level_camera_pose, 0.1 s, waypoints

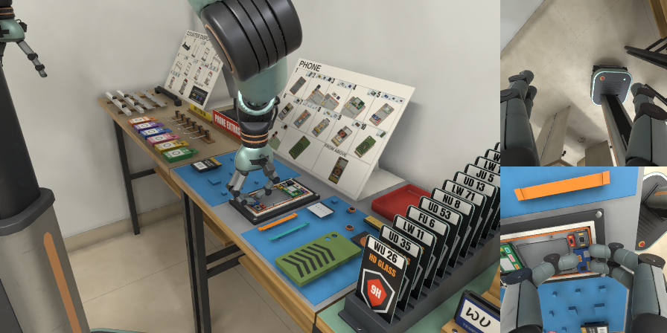R 7 472 735, -1 100 1, -89 -1 -46, 12, tips 0 -15 129, 12 14 131, -12 14 131. L -686 255 1103, 0 100 0, 99 0 -12, 126, tips 0 75 145, 12 -74 147, -12 -74 147. Base. Camera 1283, 0 46 89, 100 0 0
R502618434499600501411499454012t500500500i500500500m500500500 L328564526500600500599500488126t500500500i500500500m500500500 B500500500

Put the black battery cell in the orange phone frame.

R494618444499600500402499480012
